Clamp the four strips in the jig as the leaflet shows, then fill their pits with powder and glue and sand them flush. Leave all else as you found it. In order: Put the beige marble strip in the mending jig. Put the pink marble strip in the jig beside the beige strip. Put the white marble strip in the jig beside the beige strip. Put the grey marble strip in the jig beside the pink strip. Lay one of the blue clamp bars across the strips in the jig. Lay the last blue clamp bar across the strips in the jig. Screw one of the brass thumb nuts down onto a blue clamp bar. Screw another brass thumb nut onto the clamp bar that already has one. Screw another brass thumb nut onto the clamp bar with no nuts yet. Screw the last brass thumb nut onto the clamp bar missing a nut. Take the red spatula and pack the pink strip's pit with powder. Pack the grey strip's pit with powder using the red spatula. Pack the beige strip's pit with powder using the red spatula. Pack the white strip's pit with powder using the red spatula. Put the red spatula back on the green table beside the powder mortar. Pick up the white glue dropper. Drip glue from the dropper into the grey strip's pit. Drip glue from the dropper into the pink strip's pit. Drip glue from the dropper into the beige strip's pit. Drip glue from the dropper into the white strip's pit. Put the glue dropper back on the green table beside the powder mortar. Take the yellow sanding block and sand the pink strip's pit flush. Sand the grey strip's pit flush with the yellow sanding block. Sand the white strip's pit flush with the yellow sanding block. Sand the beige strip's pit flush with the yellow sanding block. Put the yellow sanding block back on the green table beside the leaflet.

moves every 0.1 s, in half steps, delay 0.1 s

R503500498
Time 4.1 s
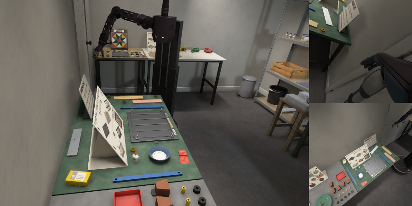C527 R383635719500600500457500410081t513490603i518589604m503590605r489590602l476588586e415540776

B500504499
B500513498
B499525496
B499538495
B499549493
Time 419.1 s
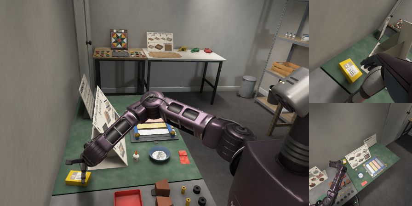C527 R438661400480598493473501596081t512491604i518588605m504587605r490588602l477584588e504591414

R460522534502538496500t500501500m499500500
R462526540502536496500t500505501i500496501m500499500
R465530545502532496500t500501500i500499500
R475528544502520498500t500499500
R488520537
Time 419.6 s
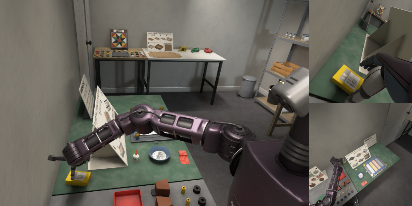C527 R429668409483599500502500600077t513495605i518584606m503586605r490587602l476585587e497599402

R498510522t500499500
hold
hold
R502498498
hold
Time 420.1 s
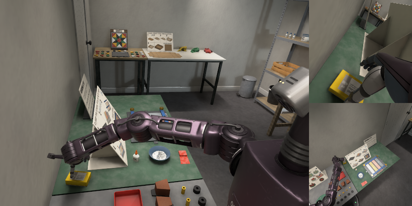C527 R427671415483599501505500600080t513493604i518585605m504586605r490587602l476586587e497602399

hold
hold
R504496500
hold
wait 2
R502518496
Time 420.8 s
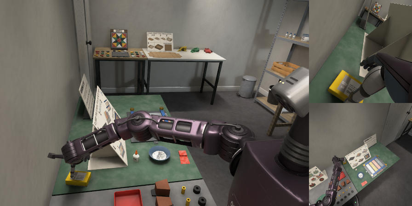C527 R427671415483598501505500600080t513493604i518585605m504586605r490587602l476586587e497602400

R500538496
R500554496
R500556498
R502544498
R504528498
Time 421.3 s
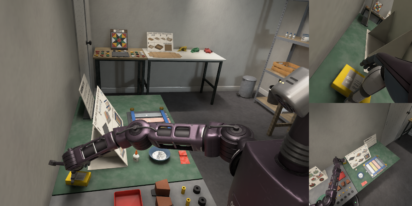C527 R427680415483599501505500600080t513493604i518585605m504586605r490587602l476586587e496610394

R504512498
hold
hold
Rt500505500i500494500m500495500r499496500l501498501
R502498498
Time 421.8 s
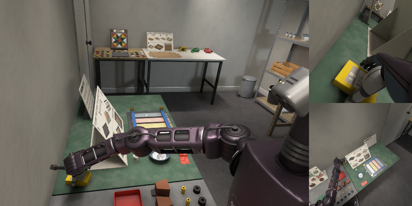C527 R427684415483599501505500600077t513494605i518584605m504585605r490586602l476585587e496613392

Rt500504500i500495500m500495500r500496500l500498501
Rt500504500i500495500m500495500r500496500l500497501
R502498498t500504500i500495500m500495500r500496500
Rt500504500i500495500m500495500r500496500l500499500
Rt500504500i500495500m500495500r500496500l500492503
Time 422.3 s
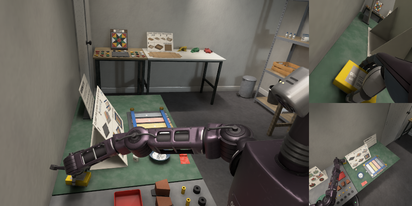C527 R427684415483599501505500600063t513501605i518575605m504577605r489580602l477581589e496613391

Rt500504500i500495500m500495500r500496500l500487503
Rt500504500i500499500m500495500r500496500
Rt500499500m500495500r500496500
Rt500515500i500493500m500498500r500492500l501500500
Rt500531496i499485499m500495499l501499500
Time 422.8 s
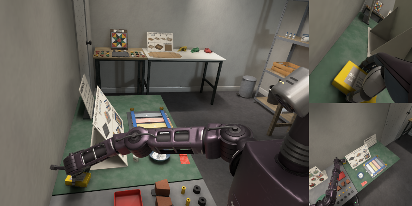C527 R427685415483599501505500600058t513501604i518572605m504571605r489573602l476570592e496613391

Rt502543490i499479497m500492498
Rt501541491m500490498r500495499
Rt501541490i500477496m500488498l500497500
Rr501494499
hold
Rl501497501
R502486496
